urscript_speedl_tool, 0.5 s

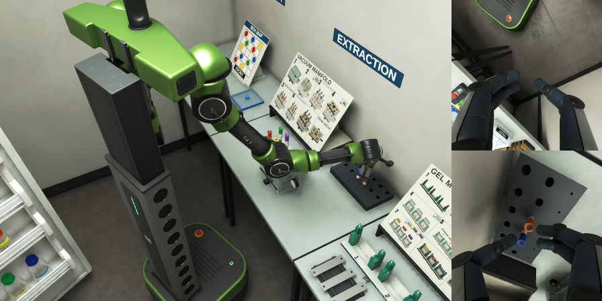R 504 1245 1068, 7 99 10, -58 12 -81, 28, tips 0 -23 130, 12 22 130, -12 22 130. L -495 1202 1507, 13 99 -4, -95 14 27, 22, tips 0 20 146, 12 -19 146, -12 -18 146. Base. Camera 2148, -5 71 70, 100 7 0

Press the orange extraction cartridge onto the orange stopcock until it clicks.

speedl(in_tool([-0.002, 0.005, 0.047, 0.00, 0.00, 0.00]), a=5) # right
rq_move(199) # right
set_thumb([0.000, 0.000, 0.000]) # right
set_index([0.000, 0.000, 0.000]) # right
set_middle([0.000, 0.000, 0.000]) # right
speedl(in_tool([0.000, 0.000, 0.000, 0.00, 0.00, 0.00]), a=5) # left
rq_move(210) # left
set_thumb([0.000, 0.000, 0.000]) # left
set_index([0.000, 0.000, 0.000]) # left
set_middle([0.000, 0.000, 0.000]) # left
set_base([0.000, 0.000, 0.000])
